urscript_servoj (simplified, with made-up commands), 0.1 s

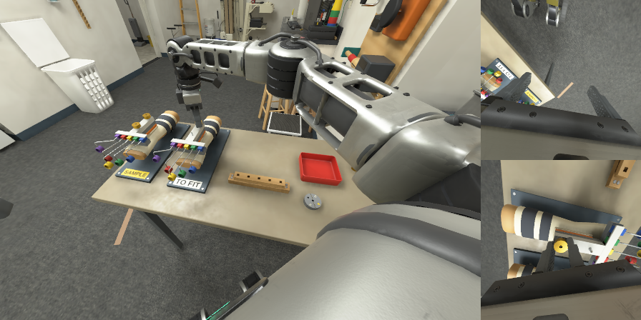R joints 93 16 -96 47 -84 88 137, 600 -159 954, 0 0 -100, -96 28 0, 24. L joints -29 126 50 122 -56 86 -125, 334 227 1095, 0 0 -100, 0 100 0, 110. Torso joints 403. Base. Head -31 47. Camera 109 -41 1275, 58 -35 -73, -51 -86 0
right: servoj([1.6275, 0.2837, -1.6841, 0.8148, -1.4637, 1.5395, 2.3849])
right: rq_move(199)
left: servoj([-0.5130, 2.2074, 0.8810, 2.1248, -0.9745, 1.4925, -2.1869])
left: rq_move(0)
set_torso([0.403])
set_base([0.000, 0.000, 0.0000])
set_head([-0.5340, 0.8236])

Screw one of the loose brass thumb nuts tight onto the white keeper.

right: servoj([1.6295, 0.2833, -1.6899, 0.8135, -1.4577, 1.5368, 2.7936])
right: rq_move(231)
set_base([0.000, 0.000, 0.0002])
